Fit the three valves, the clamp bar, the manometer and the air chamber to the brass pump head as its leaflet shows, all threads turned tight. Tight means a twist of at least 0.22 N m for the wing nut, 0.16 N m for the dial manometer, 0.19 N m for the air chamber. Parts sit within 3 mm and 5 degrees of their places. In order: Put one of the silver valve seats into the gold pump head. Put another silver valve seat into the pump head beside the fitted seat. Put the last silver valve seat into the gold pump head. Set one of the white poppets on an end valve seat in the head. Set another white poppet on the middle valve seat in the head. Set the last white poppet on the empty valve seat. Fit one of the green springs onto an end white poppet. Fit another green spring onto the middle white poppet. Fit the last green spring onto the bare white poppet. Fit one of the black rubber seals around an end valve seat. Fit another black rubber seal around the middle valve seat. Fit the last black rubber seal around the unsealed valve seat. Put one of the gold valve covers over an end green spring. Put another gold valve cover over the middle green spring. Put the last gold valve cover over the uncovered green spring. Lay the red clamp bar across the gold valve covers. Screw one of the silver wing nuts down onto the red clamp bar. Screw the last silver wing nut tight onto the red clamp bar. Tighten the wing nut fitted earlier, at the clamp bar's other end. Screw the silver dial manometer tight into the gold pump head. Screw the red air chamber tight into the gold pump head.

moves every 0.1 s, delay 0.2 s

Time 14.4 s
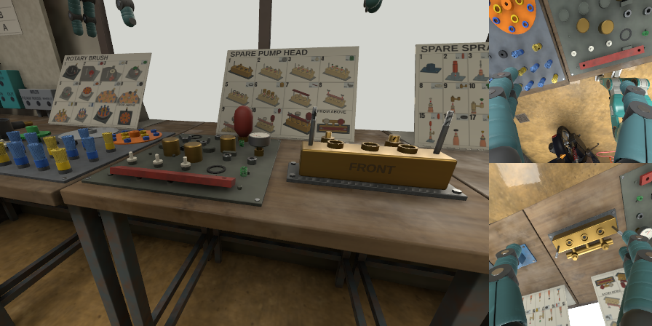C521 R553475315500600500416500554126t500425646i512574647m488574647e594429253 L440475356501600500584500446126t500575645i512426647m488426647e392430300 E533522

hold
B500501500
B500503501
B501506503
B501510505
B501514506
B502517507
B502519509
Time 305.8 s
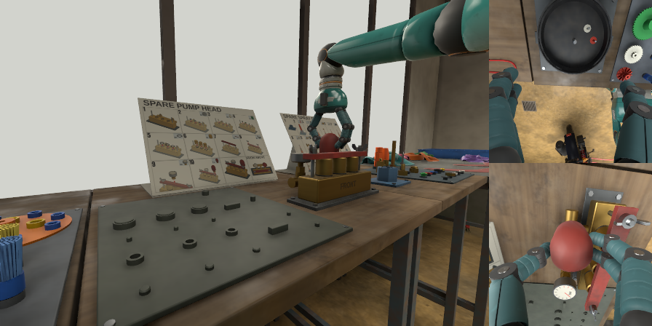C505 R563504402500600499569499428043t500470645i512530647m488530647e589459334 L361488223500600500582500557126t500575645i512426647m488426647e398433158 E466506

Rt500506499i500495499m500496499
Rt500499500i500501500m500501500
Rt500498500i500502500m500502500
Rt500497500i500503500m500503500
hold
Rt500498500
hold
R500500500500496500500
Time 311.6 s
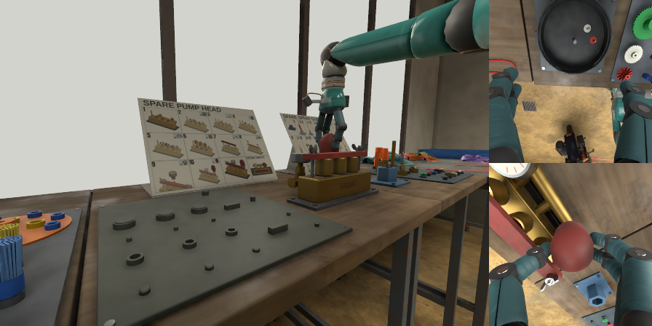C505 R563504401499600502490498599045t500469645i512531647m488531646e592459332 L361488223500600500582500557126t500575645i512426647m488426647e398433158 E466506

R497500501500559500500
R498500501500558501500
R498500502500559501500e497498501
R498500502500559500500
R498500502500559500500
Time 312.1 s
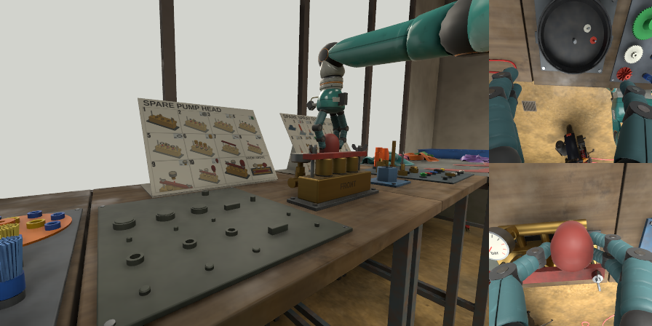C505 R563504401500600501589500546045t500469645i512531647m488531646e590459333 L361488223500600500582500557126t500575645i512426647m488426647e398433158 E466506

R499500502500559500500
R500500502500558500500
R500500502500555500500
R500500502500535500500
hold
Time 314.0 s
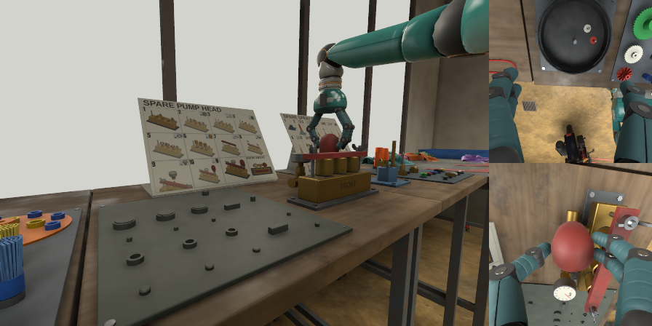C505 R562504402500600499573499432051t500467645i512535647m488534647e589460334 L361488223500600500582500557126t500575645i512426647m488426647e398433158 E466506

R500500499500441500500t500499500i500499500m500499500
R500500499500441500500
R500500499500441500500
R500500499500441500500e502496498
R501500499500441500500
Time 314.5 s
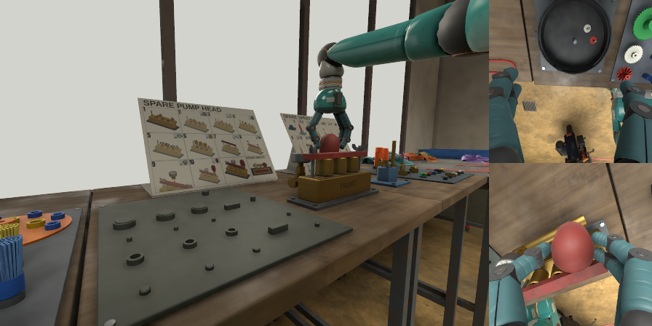C505 R562504401500600501596499529051t500466645i512534647m488534647e590459333 L361488223500600500582500557126t500575645i512426647m488426647e398433158 E466506

R501499500500442500500
R501500500500441500500
R501500500500441500500
R501500500500441500500
R501500500500441500500
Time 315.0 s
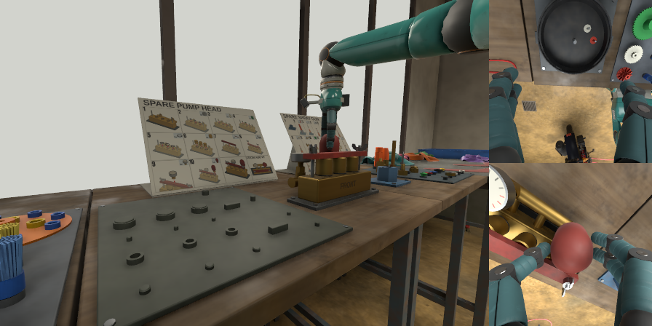C505 R563504401499600502519499598051t500466645i512534647m488534647e591459332 L361488223500600500582500557126t500575645i512426647m488426647e398433158 E466506

R501501500500441500500
R501501500500441500500
R501500501500441500500e498498501
R500499501500441500500
R500499501500441500500
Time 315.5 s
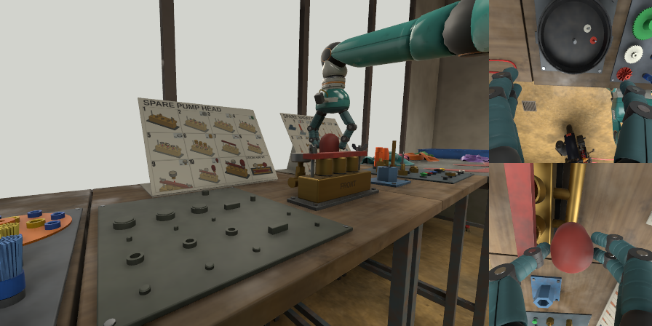C505 R563504401498600501422498563051t500466645i512534647m488534647e591460332 L361488223500600500582500557126t500575645i512426647m488426647e398433158 E466506

R500501501500441500500
R500501502501441500500
R500500501501441500500
R499499500500441500500
R499500500500441500500e497499502
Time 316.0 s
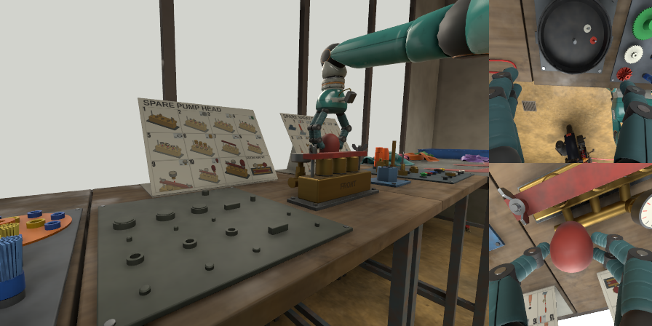C505 R563504402498600500405498470051t500466645i512534647m488534647e590460333 L361488223500600500582500557126t500575645i512426647m488426647e398433158 E466506

R499501501500441500500
R499500501501442500500
R499500500500446500500t500504500i500495500m500496500
R500499500500465500500t500505500m500495500
Ri500499500m500499500
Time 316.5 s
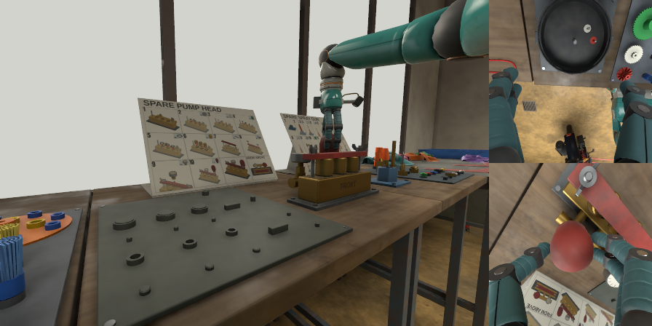C505 R563504402499600499492499400051t500466645i512534647m488534647e589461334 L361488223500600500582500557126t500575645i512426647m488426647e398433158 E466506

R501500501501498500500t500501500
Rt500508498i500492498m500493498
R501500500500500500500t500516496i500485497m500486497
R500500500500504500500t500521493i500480495m500481495
R501500500500524500500
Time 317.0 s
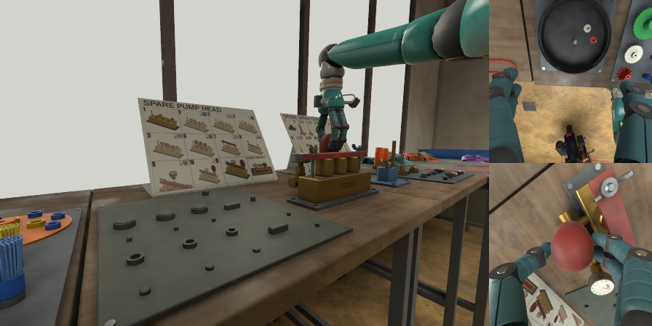C505 R563504402499600499513499401046t500470645i512533647m488532646e589461334 L361488223500600500582500557126t500575645i512426647m488426647e398433158 E466506

R501500500500546500500t500521493i500481495m500481495e501497499
R501500500499557500500m500481496
R501500500499558500500
R501500499500559500500
R501500499500559500500
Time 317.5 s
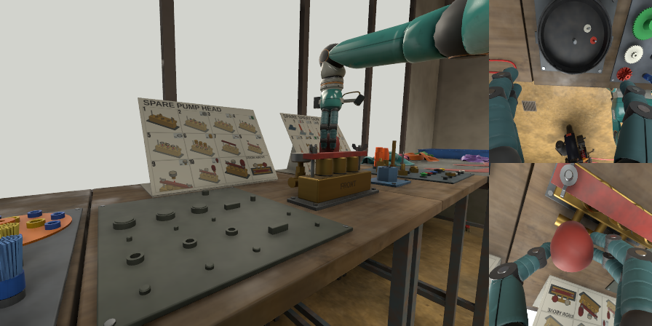C505 R563504402498600499449498414044t500471645i512532646m488531646e589460334 L361488223500600500582500557126t500575645i512426647m488426647e398433158 E466506

R501500499499559500500e501497499
R500500498499559500500
R500500498500559500500
R500500498500559500500
R499500498500559500500
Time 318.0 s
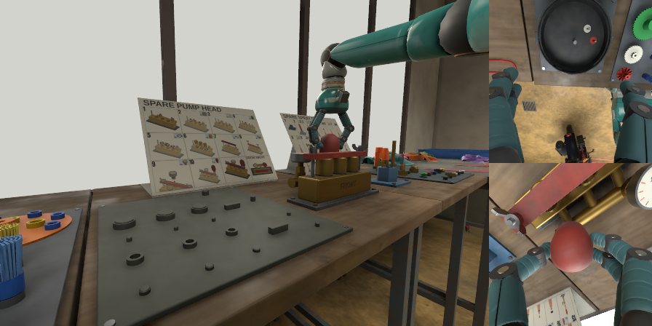C505 R563504402498600500400498505044t500470645i512532646m488531646e590459333 L361488223500600500582500557126t500575645i512426647m488426647e398433158 E466506

R499500498500558500500
R498500499500558501500e501497499
R498500499500559501500
R498500499500559501500
R498500500499558500500
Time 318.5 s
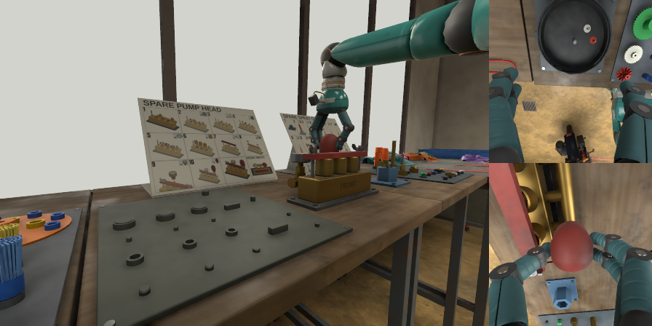C505 R563504401499600502458498591044t500470645i512532646m488531646e591459332 L361488223500600500582500557126t500575645i512426647m488426647e398433158 E466506

R497500500499559500500
R497500500500559500500
R498500501501558500500e499496499
R498500501500558500500
R498500501500559501500
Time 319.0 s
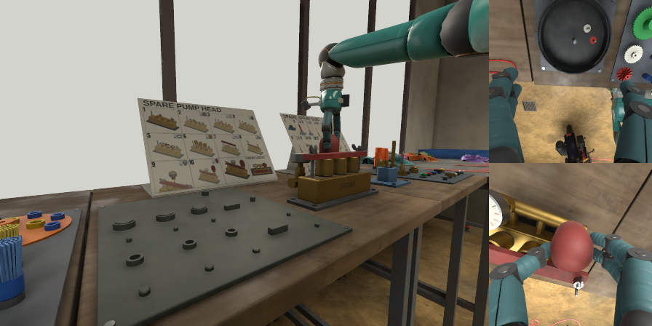C505 R563505401500600501561499580044t500471645i512532646m488531646e591460333 L361488223500600500582500557126t500575645i512426647m488426647e398433158 E466506

R498500502500559500500
R499500502500559500500
R499500502501559500500
R499500502501559500500
R500500502500555500500
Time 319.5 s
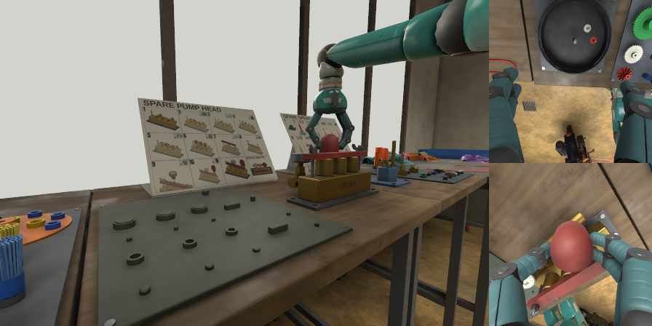C505 R563504401500600499599500484044t500471645i512532646m488531647e589459333 L361488223500600500582500557126t500575645i512426647m488426647e398433158 E466506

R500500502500535500500
R500500501500513500500
hold
hold
Rt500516496i500486497m500486497
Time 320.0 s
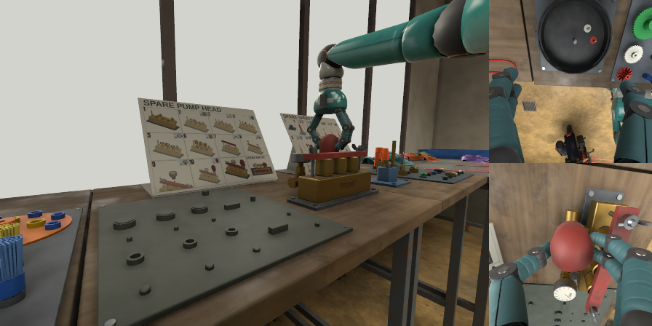C505 R563505402500600499570499428044t500471645i512532646m488531647e589460334 L361488223500600500582500557126t500575645i512426647m488426647e398433158 E466506

Rt500505499i500495499m500495499
Rt500499500i500501500m500501500
Rt500498500i500502500m500502500
R500500501t500498500i500502500m500502500
hold
R500500500500496500500
R500500500500476500500
R500500499500454500500e502496497
R499500499500443500500i500499500
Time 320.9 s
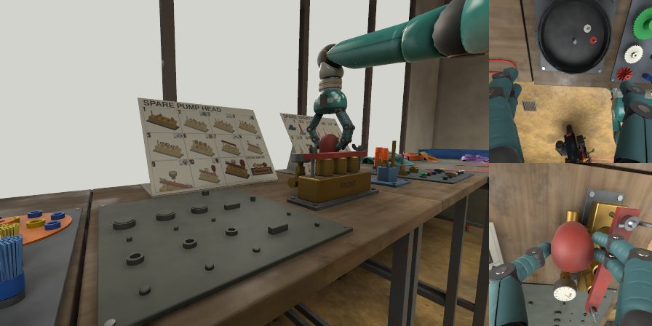C505 R562504402500600499571499430050t500468645i512535647m488534647e589460334 L361488223500600500582500557126t500575645i512426647m488426647e398433158 E466506

R499499499500441500500
R500500499501441500500
R501501499501440500500
R501500499500440500500t500499500i500499500m500499500
R501500499500441500500
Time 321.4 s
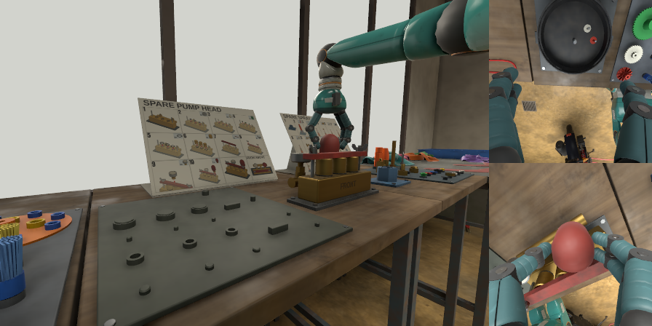C505 R562504402501600500600499509051t500467645i512535647m488535647e590459333 L361488223500600500582500557126t500575645i512426647m488426647e398433158 E466506

R501500500500441500500
R501500500500441500500t500499500e501497499
R500500500500440500500
R501500500500445500500t500504500i500496500m500496500
R501501500500465500500i500495500m500495500
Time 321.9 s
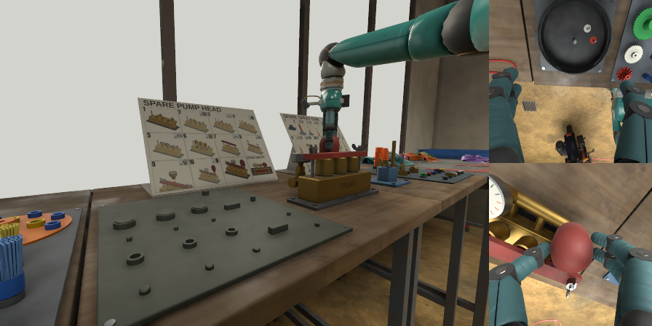C505 R563505401500600501527499596051t500466645i512534647m488534647e591459332 L361488223500600500582500557126t500575645i512426647m488426647e398433158 E466506

R500500500500487500500t500505500i500495500m500495500
Rt500499500i500495500m500499500
Rt500504499i500497499m500496499
Rt500513497i500491498m500490498
Rt500522494i500485496m500484496
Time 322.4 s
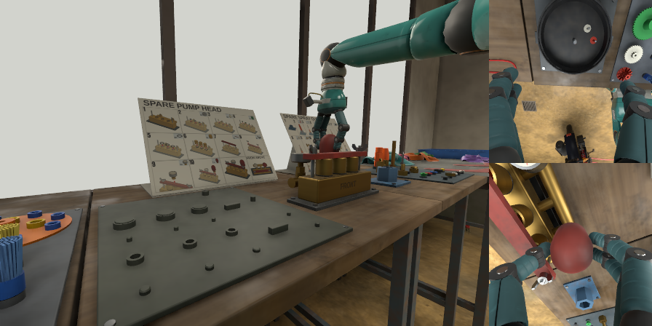C505 R563505401499600502474498597047t500467645i512530647m488531647e591459332 L361488223500600500582500557126t500575645i512426647m488426647e398433158 E466506

Rt500523493i500484496m500483496
R500499500500504500500t500523493i500483496m500482496
R500499500500522500500m500482495
R500500500500541500500
R500500500500551500500
R499500500500553500500
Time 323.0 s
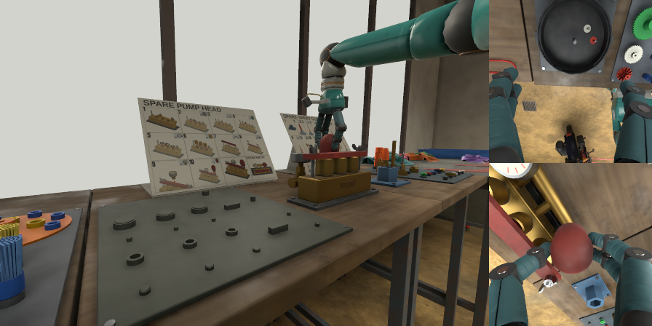C505 R563505401499600501496498600043t500469645i512529646m488530647e591459332 L361488223500600500582500557126t500575645i512426647m488426647e398433158 E466506

R499500500499554500500
R499500500499554500500e497497500
R499500500500554500500
R500499500500552500500
R500500500500542500500
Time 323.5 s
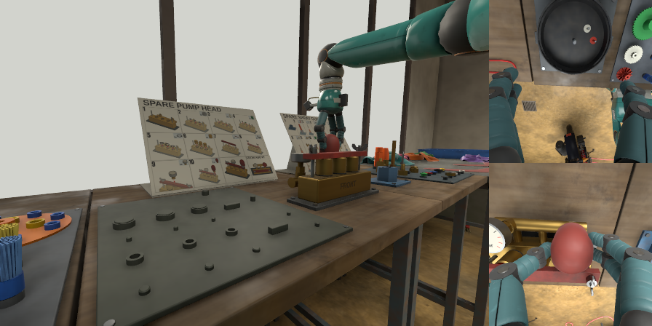C505 R562505401500600501581499559043t500470645i512529646m488530647e590459333 L361488223500600500582500557126t500575645i512426647m488426647e398433158 E466506

R499500500500533500500
R499499500500528500500
R499499500500527501500
R499500499500527501500
R499500499500525500500
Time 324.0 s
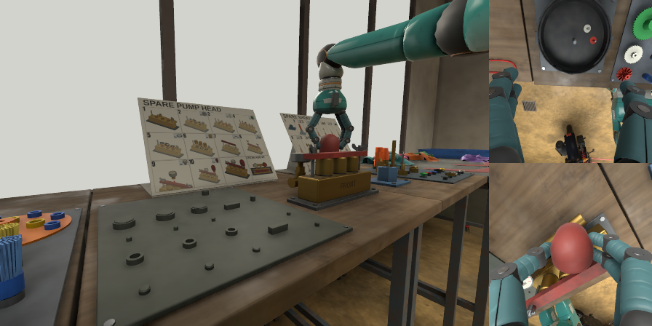C505 R563505402501600500600499494043t500470645i512529647m488530647e589459333 L361488223500600500582500557126t500575645i512426647m488426647e398433158 E466506

R499499499500516500500
hold
hold
R500500500500500500500
hold
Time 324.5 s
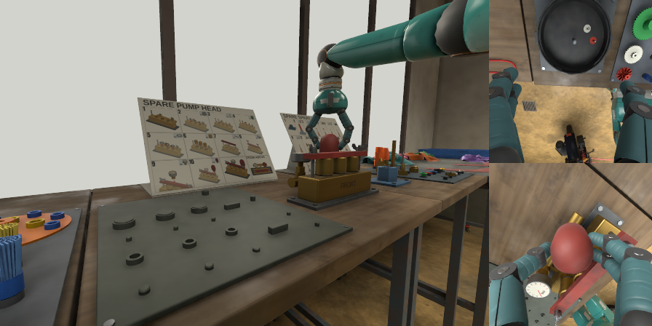C505 R563505402501600500594499466043t500470645i512529647m488530647e589459333 L361488223500600500582500557126t500575645i512426647m488426647e398433158 E466506

hold
hold
Rt500519494i500486496m500484496
Rt500508498i500494499m500493499
Rt500499500i500501500m500501500
Rt500498500i500502500m500502500
Rt500497500i500503500m500503500
hold
hold
Ri500501500
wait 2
R499491499500501500500i500501500
R499481498
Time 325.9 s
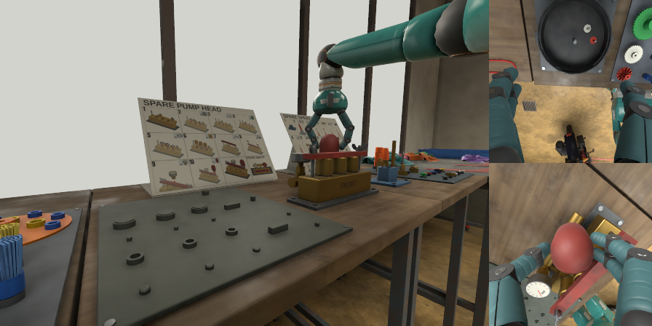C505 R563505402501600500594499467050t500466645i512533647m488534647e589459333 L361488223500600500582500557126t500575645i512426647m488426647e398433158 E466506

R500469496t500499500
R503462491
R507460481
R510463470t500496500i500504500m500504500
R514470458t500487500i500513500m500512500
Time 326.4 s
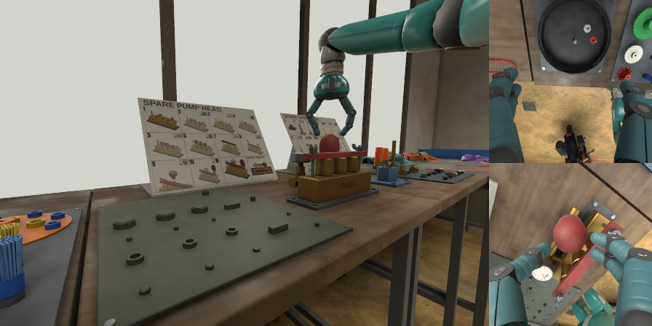C505 R563493400501600500594499466051t500466645i512534647m488534647e588456333 L361488223500600500582500557126t500575645i512426647m488426647e398433158 E466506

R517478449499500501500t500481500i500519500m500519500
R517488449
R515496455
R511503467
R507508479
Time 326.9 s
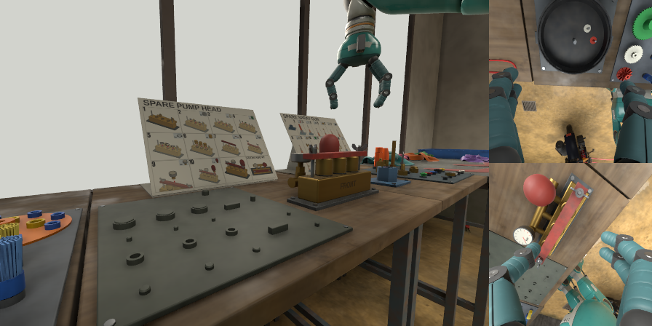C505 R571479378500600500594500466083t500449645i512549647m488549647e605451319 L361488223500600500582500557126t500575645i512426647m488426647e398433158 E466506

R503507490
hold
hold
R500500500
hold
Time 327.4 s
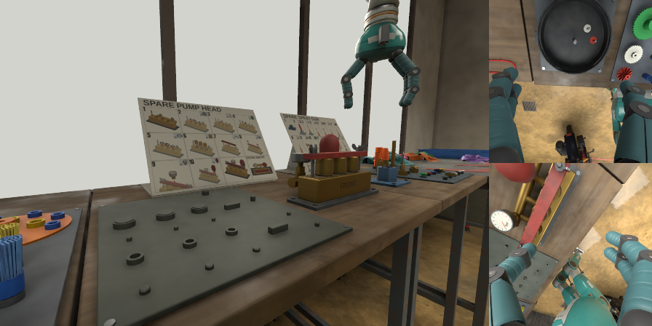C505 R574481368500600500594500466090t500446645i512553647m488553647e612449309 L361488223500600500582500557126t500575645i512426647m488426647e398433158 E466506

hold
hold
hold
hold
hold
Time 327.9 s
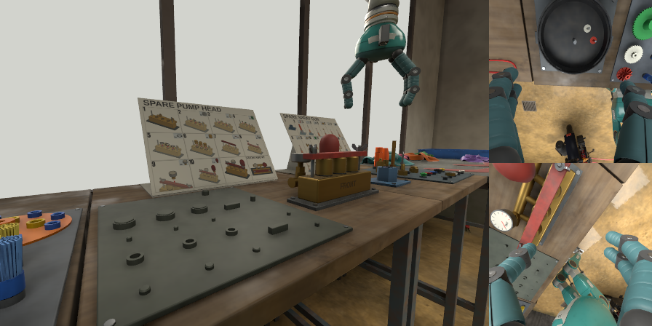C505 R574481368500600499594500466090t500446645i512553647m488553647e612449309 L361488223500600500582500557126t500575645i512426647m488426647e398433158 E466506

hold
hold
hold
hold
hold
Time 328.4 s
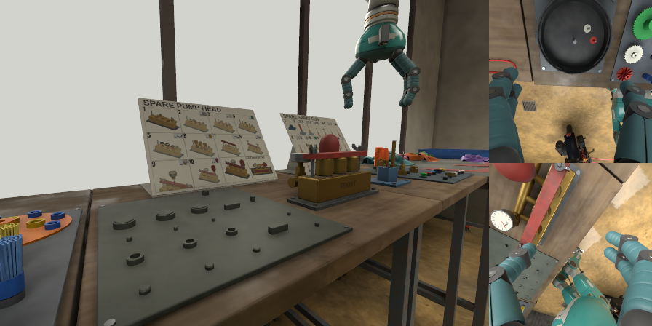C505 R574481368500600499594500466090t500446645i512553647m488553647e612449309 L361488223500600500582500557126t500575645i512426647m488426647e398433158 E466506

done
